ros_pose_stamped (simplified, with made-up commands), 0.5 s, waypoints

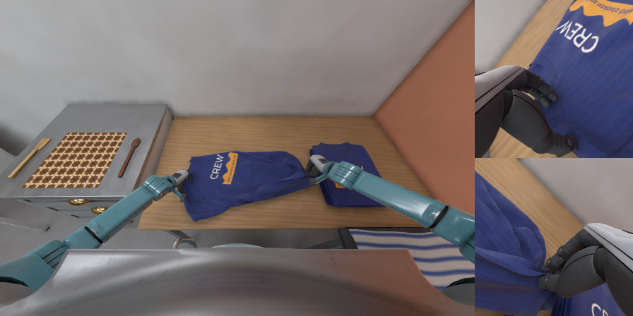R 453 -319 903, 8 0 -100, 100 0 8, 0, tips 15 35 125, 22 50 126, 5 50 126. L 424 243 820, 0 0 -100, -98 20 0, 60, tips 15 -9 125, 21 -84 125, 4 -84 125. Base. Head 0 55. Camera 98 0 1516, 57 0 -82, 0 -100 0
right_pose: {position: {x: 0.4528, y: -0.3192, z: 0.9034}, orientation: {x: 0.707, y: 0.706, z: 0.030, w: 0.029}}
right_gripper: {position: 0.0002}
right_thumb: {thumb_x: 0.0154, thumb_y: 0.0351, thumb_z: 0.1249}
right_index: {index_x: 0.0218, index_y: 0.0504, index_z: 0.1257}
right_middle: {middle_x: 0.0047, middle_y: 0.0502, middle_z: 0.1263}
left_pose: {position: {x: 0.4240, y: 0.2426, z: 0.8204}, orientation: {x: -0.633, y: 0.774, z: 0.000, w: 0.002}}
left_gripper: {position: 0.0604}
left_thumb: {thumb_x: 0.0148, thumb_y: -0.0089, thumb_z: 0.1246}
left_index: {index_x: 0.0211, index_y: -0.0842, index_z: 0.1255}
left_middle: {middle_x: 0.0038, middle_y: -0.0845, middle_z: 0.1253}
base: {forward: 0.0000, left: 0.0000, turn_left: 0.000}
head: {pan: 0.001, tilt: 0.959}

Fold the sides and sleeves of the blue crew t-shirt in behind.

right_pose: {position: {x: 0.4528, y: -0.3190, z: 0.9036}, orientation: {x: 0.707, y: 0.706, z: 0.030, w: 0.029}}
right_gripper: {position: 0.0000}
right_thumb: {thumb_x: 0.0203, thumb_y: 0.0746, thumb_z: 0.1051}
right_index: {index_x: 0.0179, index_y: 0.0253, index_z: 0.1115}
right_middle: {middle_x: 0.0052, middle_y: 0.0360, middle_z: 0.1174}
left_pose: {position: {x: 0.4241, y: 0.2424, z: 0.8139}, orientation: {x: -0.633, y: 0.774, z: 0.000, w: 0.002}}
left_gripper: {position: 0.0606}
left_thumb: {thumb_x: 0.0149, thumb_y: -0.0083, thumb_z: 0.1245}
left_index: {index_x: 0.0212, index_y: -0.0842, index_z: 0.1255}
left_middle: {middle_x: 0.0039, middle_y: -0.0853, middle_z: 0.1252}
